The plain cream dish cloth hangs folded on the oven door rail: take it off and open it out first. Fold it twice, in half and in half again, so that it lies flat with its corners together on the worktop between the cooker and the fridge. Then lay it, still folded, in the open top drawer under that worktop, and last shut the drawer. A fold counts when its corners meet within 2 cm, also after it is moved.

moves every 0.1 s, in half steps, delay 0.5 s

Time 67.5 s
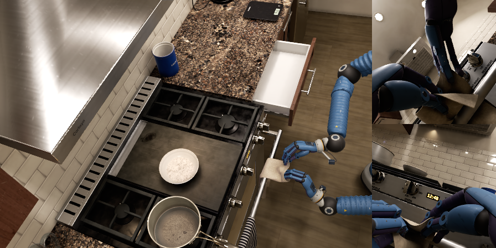C552 R562874457427562470431434531000t515540643i525547644m507548645r490542637e665865579 L557881444414515548501596471000t517461644i523453643m505459642r490462636e717860396

Ri495483491m499487493
hold
hold
Ri491486493
hold
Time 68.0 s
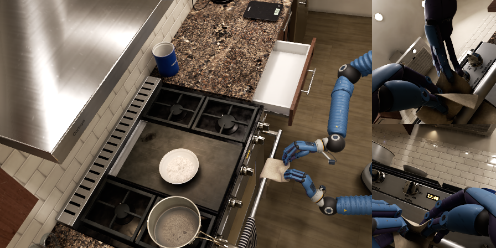C552 R562874457427562470431434530000t514540643i524545643m506548644r490542637e665865579 L557881444414516548501596471000t517461644i523453643m505459642r490462636e716860396

R508498498 L506498498502500502500
R520506491500500504500i494484491 L518504495506500502500
R531512486502500506500 L528512491508500502500
R537514484504500506500 L531516488510500503500
R535512484502500506500t504527494i496483491 L532512490510498503500
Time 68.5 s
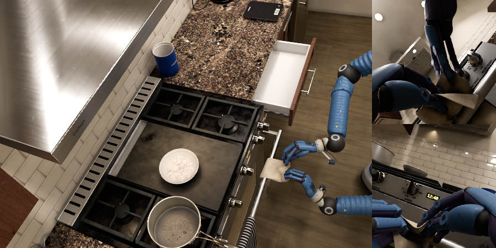C552 R562874457427562470431434530000t514540643i527543643m506548644r490542637e665865579 L557881444414516548501596471000t517461644i523453643m505459642r490462636e716860396

R535514484502500506500e509510490 L532514490510498501500e516514501
R529512488502500506500 L526512491508500502500e510510501
R516504493 L514504495e500504506
L506500500
hold
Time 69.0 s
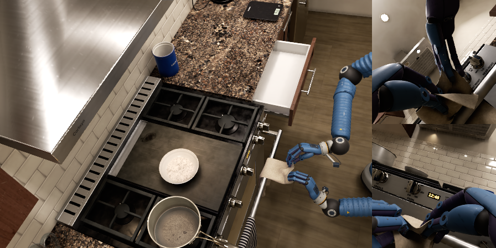C552 R567877455426560471433432529000t513540643i522545644m506548644r490542637e667868578 L561884442414512549499597476000t517461644i523453643m505459642r490462636e720863396

R502496500
hold
hold
Ri500481490
hold
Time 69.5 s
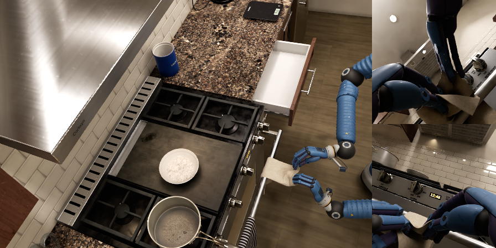C552 R572880452423558472436429529000t511540643i519546644m505548644r490542637e669870577 L566887441413508549498598481000t517462644i523453643m505459642r490462636e724866396

hold
hold
hold
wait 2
R508514498502500502500 L504512500502500502500
R512532495502500504500 L508528498504500504500
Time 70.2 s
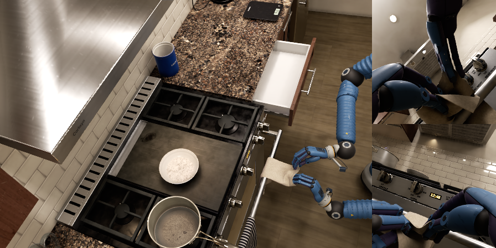C552 R572880452424558472436429529000t511539643i517547644m505547644r490542637e669870577 L566886441413508549498598481000t517462644i523453643m505459642r490462636e724866396

R514540495502500506500 L510538497504500504500
R514536495e509510490 L508536500504500504500
R514538493502500504500e507508490 L508534500504498504500
R514538495502500506500e509510488 L508532498504498504500
R514538495502500506500e511510487 L508534498504500504500
R512534495502500504500 L506530498504500504500
R508518498 L506518502
